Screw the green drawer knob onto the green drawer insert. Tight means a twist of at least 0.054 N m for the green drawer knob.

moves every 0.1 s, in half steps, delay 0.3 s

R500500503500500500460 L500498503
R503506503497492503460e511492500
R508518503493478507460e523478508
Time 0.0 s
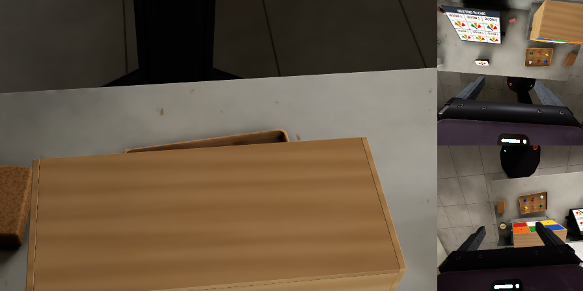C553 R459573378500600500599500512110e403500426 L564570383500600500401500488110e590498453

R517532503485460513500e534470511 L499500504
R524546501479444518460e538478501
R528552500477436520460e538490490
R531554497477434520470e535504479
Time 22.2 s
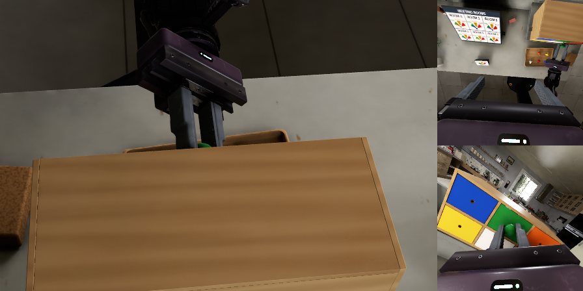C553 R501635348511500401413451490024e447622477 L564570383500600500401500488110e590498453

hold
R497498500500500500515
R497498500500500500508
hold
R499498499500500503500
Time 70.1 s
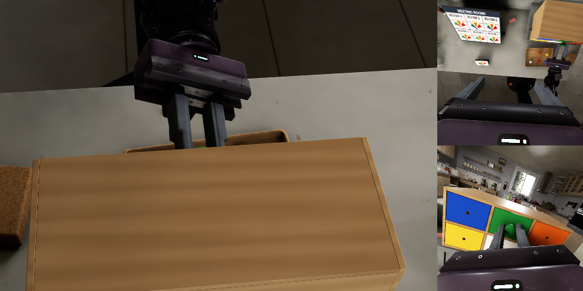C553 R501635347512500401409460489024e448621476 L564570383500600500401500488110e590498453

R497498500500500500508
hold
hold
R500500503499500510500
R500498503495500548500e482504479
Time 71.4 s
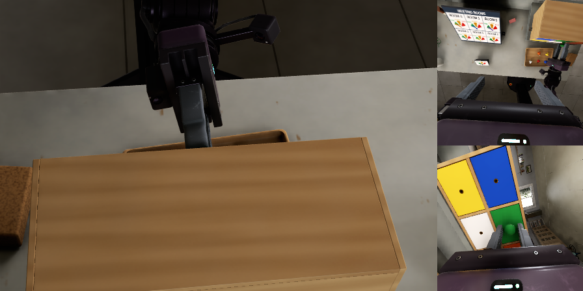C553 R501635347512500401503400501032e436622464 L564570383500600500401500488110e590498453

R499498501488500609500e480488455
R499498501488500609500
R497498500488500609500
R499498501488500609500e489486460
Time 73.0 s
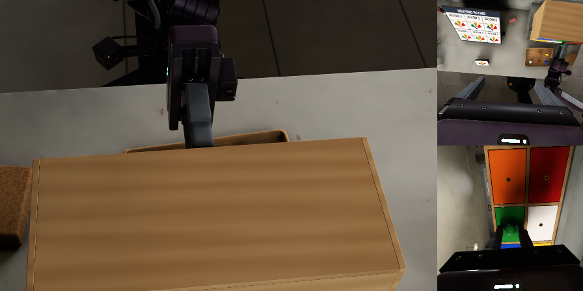C553 R501635348511500401474597497032e426609434 L564570383500600500401500488110e590498453

R499498501486500608500
R500496503488500609500
R499498504488500609500
R497498503488500609500
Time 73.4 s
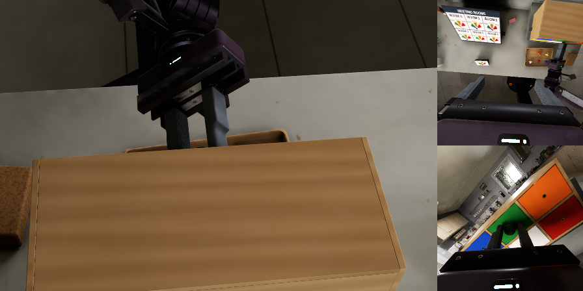C553 R501635347511500401412545490032e426605429 L564570383500600500401500488110e590498453

R497498500489500602496
R499498501493500564500
R497500503496500521500
R497498503
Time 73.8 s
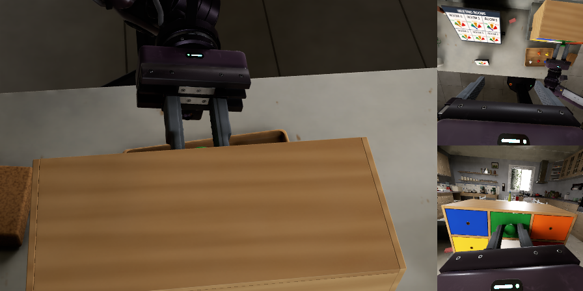C553 R501635347511500401407466489032e427602424 L564570383500600500401500488110e590498453

R497498503500500500496
hold
R499498501500500500496
hold
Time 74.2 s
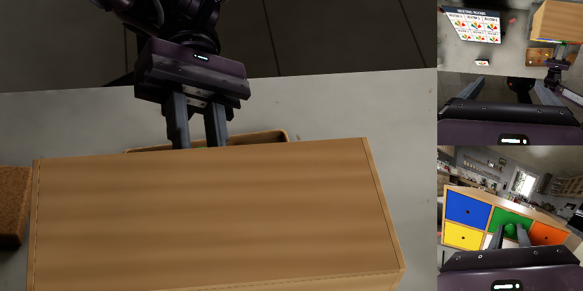C553 R501635348511500401410457490025e427602424 L564570383500600500401500488110e590498453

R499498501500500492496
R499498501505500452500
R499498501509500411500
R497498500512500394500e494516520
R497498500512500391500
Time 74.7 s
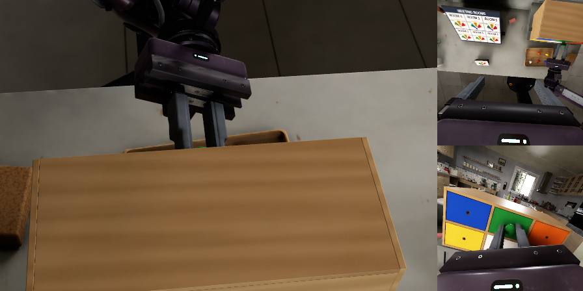C553 R501635348511500401405471489024e427603425 L564570383500600500401500488110e590498453

R499498499512500391500
R499498499512500391500e500518523
R499498499512500391500
R499498499511500390500
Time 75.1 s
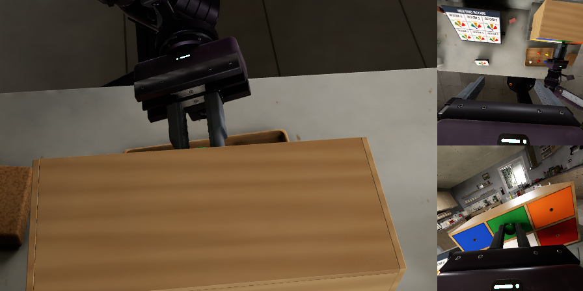C553 R501635348511500401414551490024e426607431 L564570383500600500401500488110e590498453

R499498499512500388500e506518525
R499498499514500390500
R499498499512500391500
R499498499512500391500
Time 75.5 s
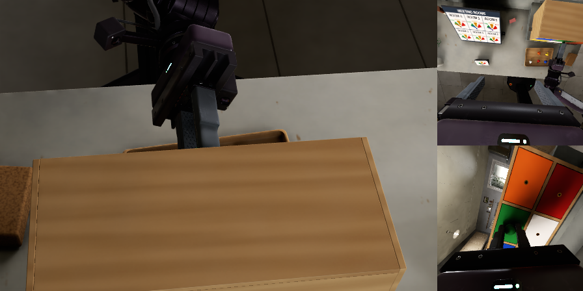C553 R501635347512500401481598497024e426611437 L564570383500600500401500488110e590498453

R499498499514500390500e509514525
R499498499514500390500
R499496499512500391500
R499496499512500391500
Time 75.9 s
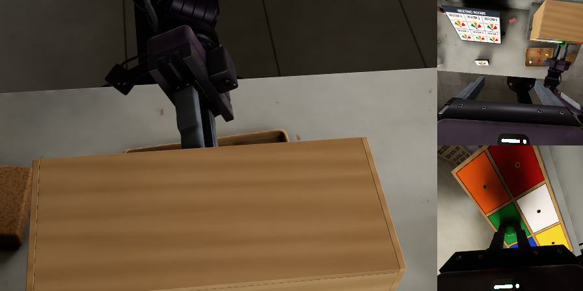C553 R501635347512500401560580507024e427615444 L564570383500600500401500488110e590498453

R499496499512500391500e516512530
R499496499512500391500
R499496499512500388500
R499496499512500388500e523510531
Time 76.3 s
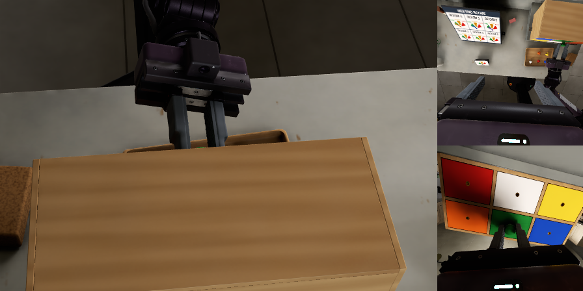C553 R501635347512500401599509512024e429618451 L564570383500600500401500488110e590498453

R499496499512500391500
R499496499512500391500
R499496499511500390500
R499496499511500390500e531504531
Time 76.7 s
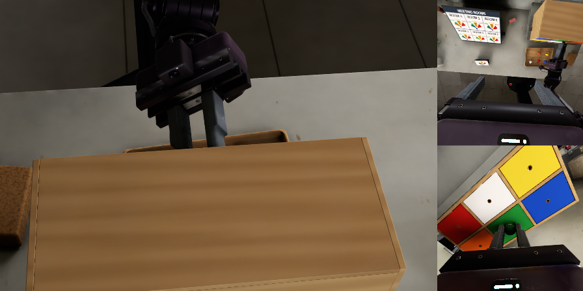C553 R501635347512500401572431508024e433621460 L564570383500600500401500488110e590498453

R499498499514500390500
R497498497512500391500
R499498499512500391500e538498530
R499498499514500390500
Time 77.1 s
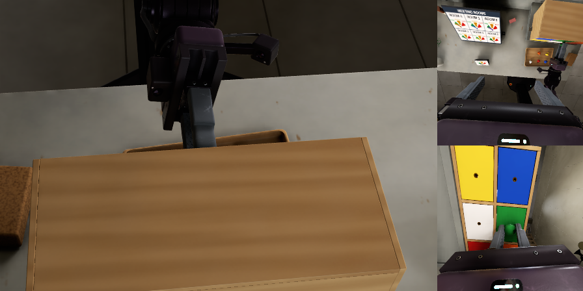C553 R501635347512500401497400500024e440622468 L564570383500600500401500488110e590498453

R499498499514500390500e530496518
R497498497511502398500e510500499
R499498499507502436500
hold
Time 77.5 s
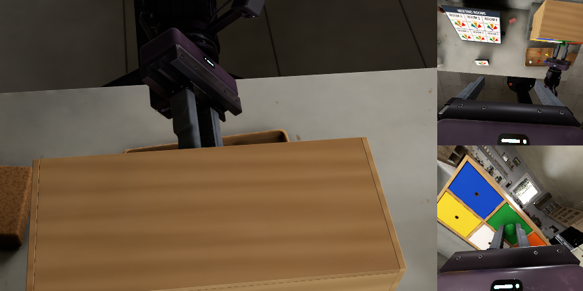C553 R501635347512500401424436491024e447621475 L564570383500600500401500488110e590498453

hold
R499498499500500500500
hold
R499498499500500500514
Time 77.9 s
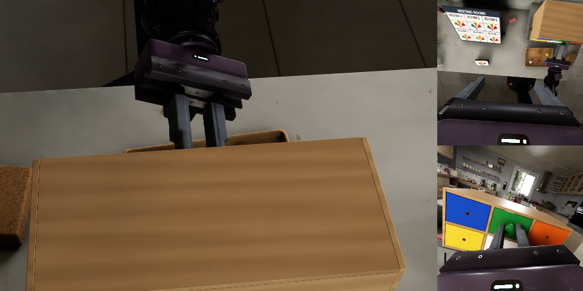C553 R501635347511500401409461490024e447622476 L564570383500600500401500488110e590498453

R499498499501500501508
hold
R499498499499500501500
hold
R499498501
R499498504500500508500e491500489
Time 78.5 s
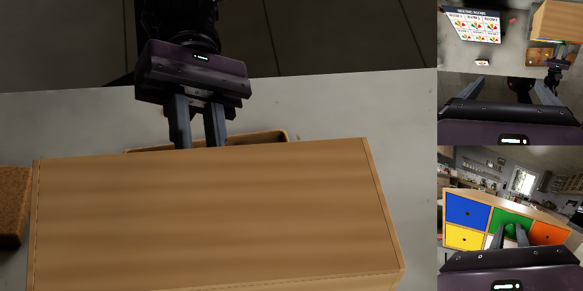C553 R501635347511500401409460490037e447622475 L564570383500600500401500488110e590498453

R499498504496500547500
R497498503489500588500
R497498503488500606500
R497500503489500610500e464500456
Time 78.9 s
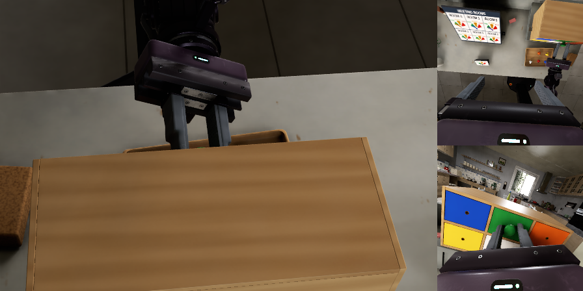C553 R501635347511500401416447490032e445622473 L564570383500600500401500488110e590498453

R497498503488500609500
R497498503488500609500
R499498504488500609500e476492456
R499498504488500609500
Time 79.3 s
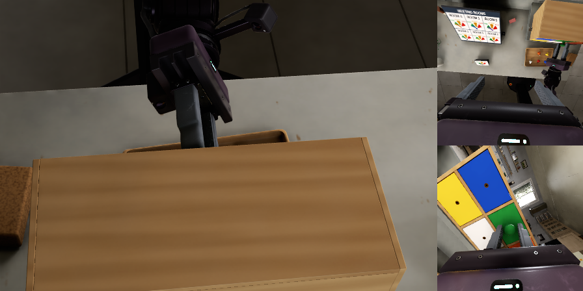C553 R501635347511500401482402498032e437622465 L564570383500600500401500488110e590498453

R499498501488500609500
R499498501488500609500e483488458
R499498501488500609500
R499498501486500608500
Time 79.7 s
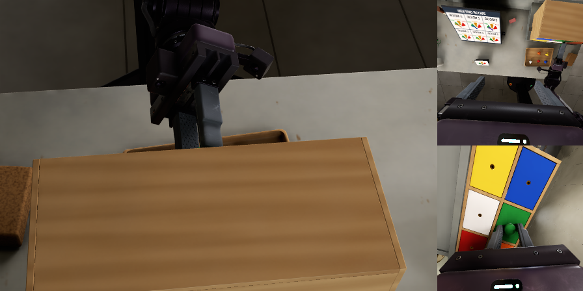C553 R501635347511500401561421507032e432620457 L564570383500600500401500488110e590498453

R497498503486500608500e489486460
R497498503488500609500
R497498500488502609500
R499498501488502609500e496482462
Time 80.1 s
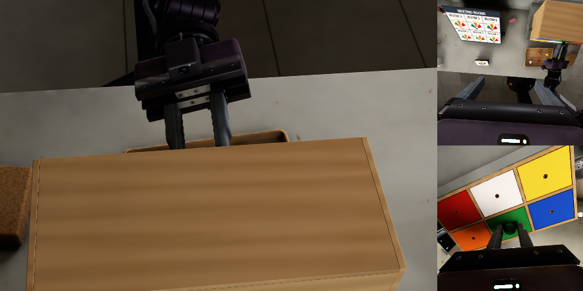C553 R501635348512499401599493512032e428617449 L564570383500600500401500488110e590498453

R499498501488500609500
R497498500488500609500
R497498503488500609500
R497498503488500609500e501480467
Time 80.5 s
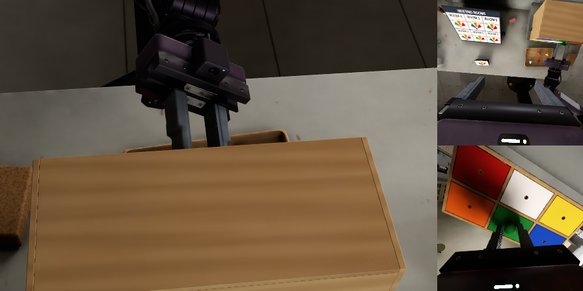C553 R501635347512500401571570508032e426614441 L564570383500600500401500488110e590498453

R499498501488500609500
R499498501488500609500
R499500501488500609500e506480469
R499498501486500610500
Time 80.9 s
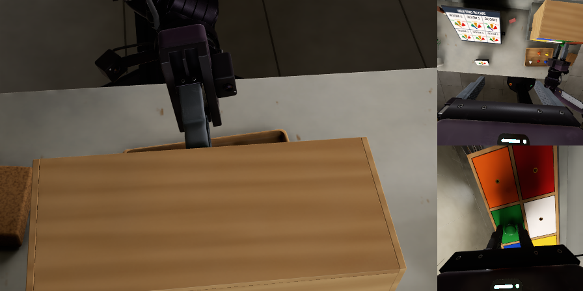C553 R501635347512500401495600499032e425610435 L564570383500600500401500488110e590498453

R499496501486500610500
R499498504486500608500e507492487
R499498504486500608500e504500499
R499498501488500609500
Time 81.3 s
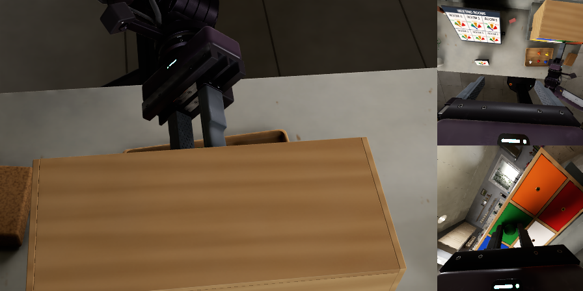C553 R501635347512500401422563491032e426605429 L564570383500600500401500488110e590498453

R499498501488500609500
R499498501488500600496
R499498501493500564500
R497498503497500523500
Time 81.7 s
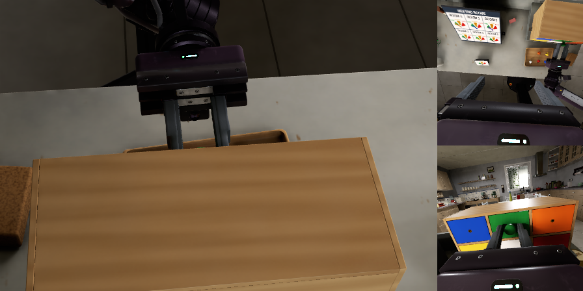C553 R501635347512500401402484488032e427604427 L564570383500600500401500488110e590498453

hold
hold
R497498503500500500496
hold
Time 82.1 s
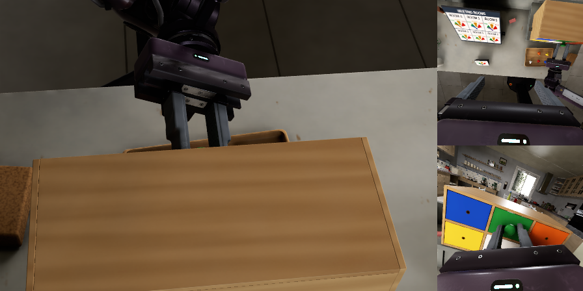C553 R501635347512500401410457489028e427602425 L564570383500600500401500488110e590498453

R497498500500502500496
hold
R499498501499500499496
R499498501500500492500
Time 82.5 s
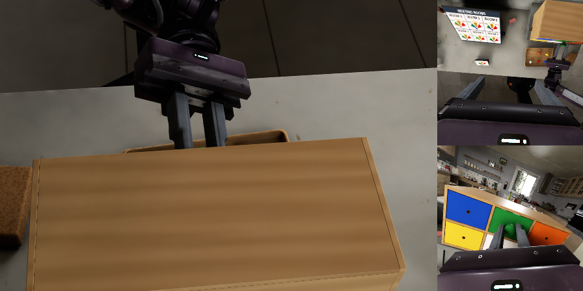C553 R501635348511500401411457490024e427602425 L564570383500600500401500488110e590498453

R497498500505500452500
R497498500509500411500
R497498500512500394500
R499498499512500391500e499516521
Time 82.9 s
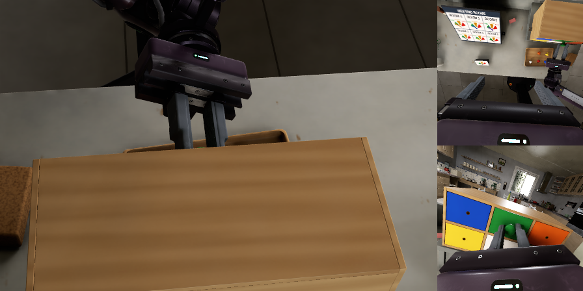C553 R501635347511500401405471489024e427604426 L564570383500600500401500488110e590498453

R499498499512500391500
R499498499512500391500
R499498499512500391500
R500498497512500391500e506516523
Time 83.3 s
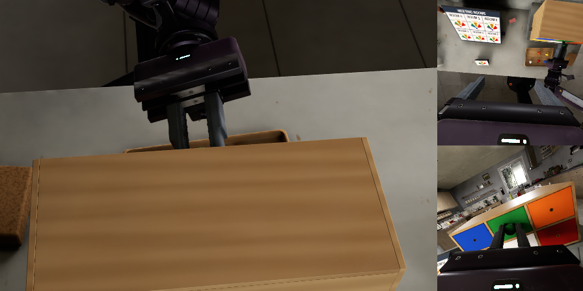C553 R501635347512500401415551490024e426608432 L564570383500600500401500488110e590498453

R500498497512500391500
R500498497512500391500
R500498497512500388500
R500498497512500388500e510514527
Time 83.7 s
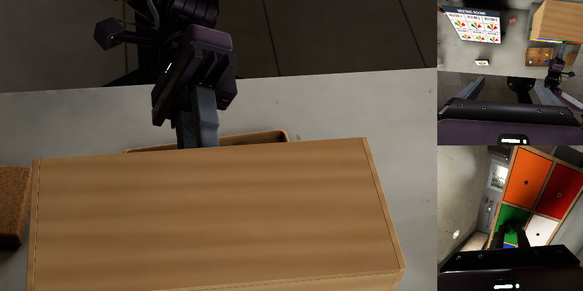C553 R501635347512500401480598498024e426612438 L564570383500600500401500488110e590498453

R500496497514500390500
R500496497512500391500
R500496497512500391500
R500496497512500391500e514512528
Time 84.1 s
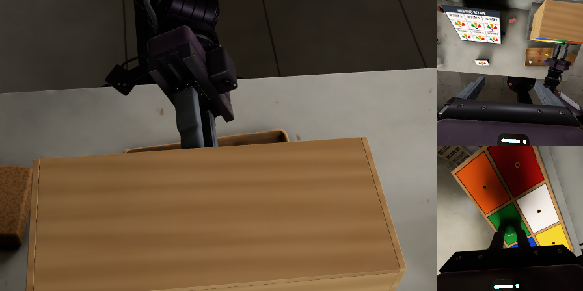C553 R501635347511500401560580507024e428616446 L564570383500600500401500488110e590498453

R500496497511500390500
R499496499512500388500
R499496499514500390500
R499496499512500391500e523508531
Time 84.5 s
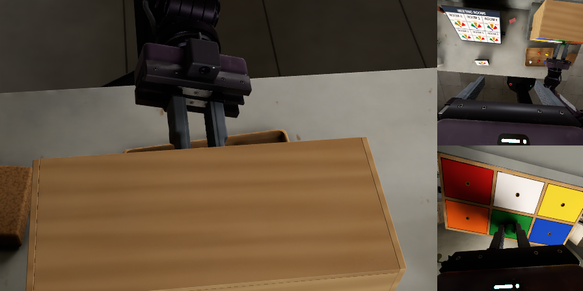C553 R501635347511500401599508511024e431619453 L564570383500600500401500488110e590498453

R497496497511500390500
R497496497511500390500
R497496497512500391500e531504531
R497496497512500391500
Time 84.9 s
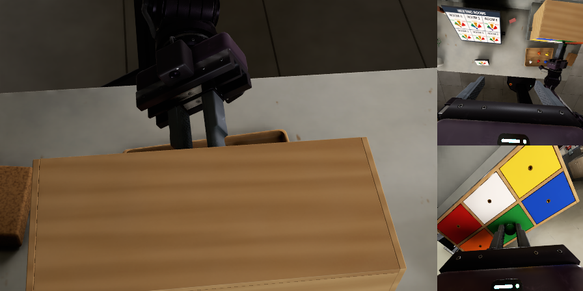C553 R501635347512500401572431508024e435621462 L564570383500600500401500488110e590498453

R497496497512500388500
R497498497514502390500e540498531
R497498497512502391500
R497498497512500391500e527496515
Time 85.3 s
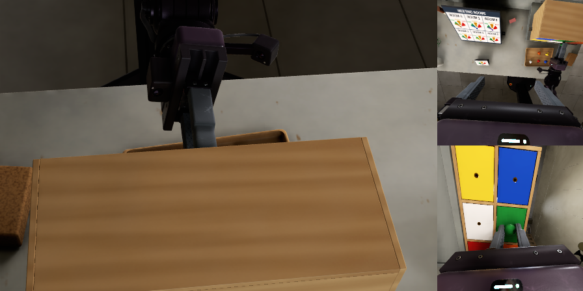C553 R501635347512500401497400500024e442622471 L564570383500600500401500488110e590498453

R497498497514500390500e510498501
R497498497512500397500e501500493
R497498497507502436500
R497498497501502479500
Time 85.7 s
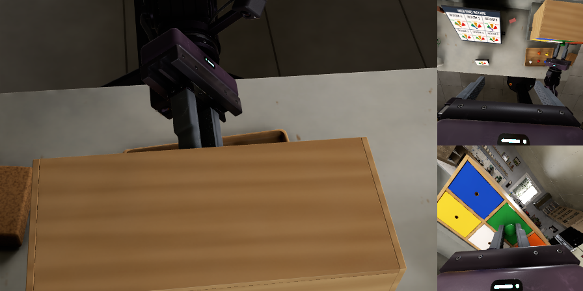C553 R501635347512500401424436491024e447621475 L564570383500600500401500488110e590498453

Re499500490
R497498497500500500500
hold
R497498497500500500514
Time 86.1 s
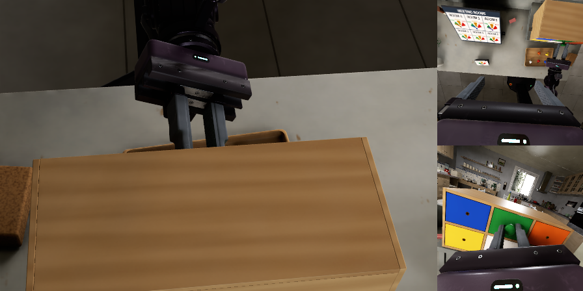C553 R501635347511500401409460490024e447622475 L564570383500600500401500488110e590498453

R499498499501500501508
hold
hold
R500498500499500501500
hold
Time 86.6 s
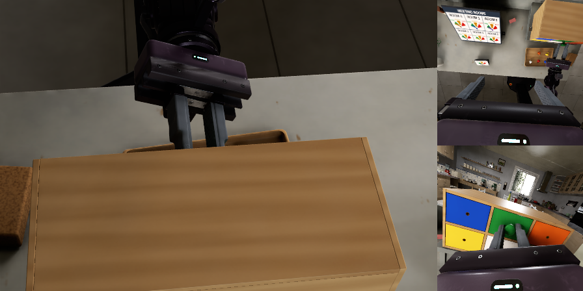C553 R501635347512500401409461489025e446622475 L564570383500600500401500488110e590498453

R499496504499500507500
R499498504495500545500
R497498503489500588500
R496498501488500606500e464502459
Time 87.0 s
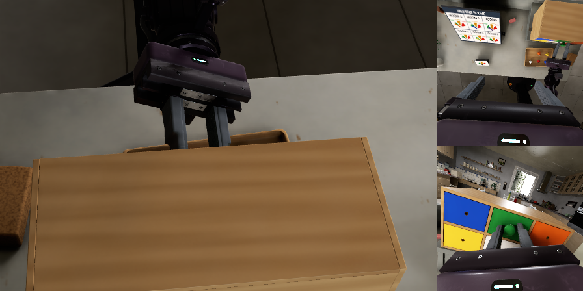C553 R501635346511500401409459490032e446622475 L564570383500600500401500488110e590498453

R497500503488500609500
R497500503488500609500e470496456
R499498504488500609500
R499496504488500609500
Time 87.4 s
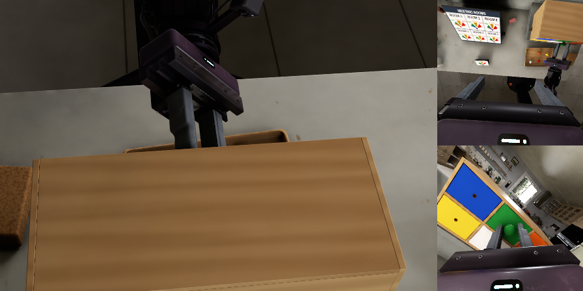C553 R501635347512500401453412495032e439622468 L564570383500600500401500488110e590498453

R497498503488502609500e477492455
R499498501488502609500
R497498500488500609500
R499498501488500609500
